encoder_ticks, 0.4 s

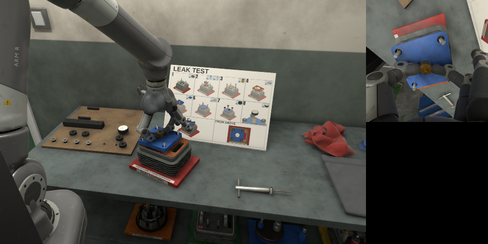R joints 19 17 -26 116 -5 55 -5, 411 -313 126, 1 -2 -100, 52 -85 3, 19, tips 0 -24 158, 30 99 175, 0 17 160, -30 103 174. Torso joints 710. Base. Camera -328 -270 622, 85 -14 -52, -16 -99 0
2261,2247,1756,3368,1989,2674,1986,19,0,-24,158,30,99,175,0,17,160,-30,103,174,710,0,0,2048

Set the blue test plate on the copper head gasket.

2262,2242,1755,3373,1988,2673,1985,4,0,-18,155,30,99,175,0,6,154,-30,108,170,710,0,0,2048
